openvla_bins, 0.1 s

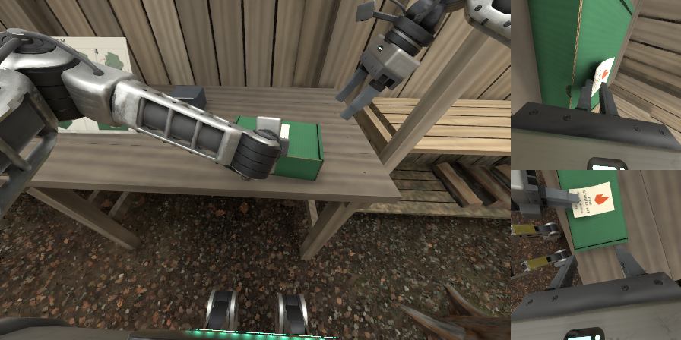R 204 -150 388, -40 55 73, 18 -74 65, 72. L 47 -81 451, 22 -28 93, 9 -95 -30, 14. Base. Head 3 48. Camera 1209, 0 -66 -75

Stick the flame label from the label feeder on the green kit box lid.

113 130 135 128 130 126 166 127 128 124 128 128 128 33 128 128 128 128 128
